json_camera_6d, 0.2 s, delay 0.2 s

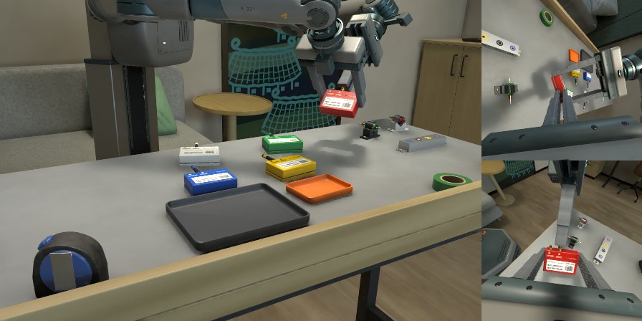R 229 -141 957, 35 54 77, 83 20 -52, 79. L 242 -175 975, -44 82 -38, -47 -57 -67, 7. Camera 1095, 0 -94 -34
{"right": {"position": [0.229, -0.141, 0.957], "rotation": [0.432, -0.819, 0.378, 0.832, 0.200, -0.518], "gripper": 0.079}, "left": {"position": [0.242, -0.175, 0.975], "rotation": [0.765, 0.116, -0.634, -0.473, -0.567, -0.675], "gripper": 0.007}}

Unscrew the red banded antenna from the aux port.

{"right": {"position": [0.229, -0.142, 0.956], "rotation": [0.431, -0.820, 0.376, 0.832, 0.200, -0.518], "gripper": 0.066}, "left": {"position": [0.242, -0.174, 0.976], "rotation": [0.845, 0.517, 0.134, 0.306, -0.262, -0.915], "gripper": 0.000}}
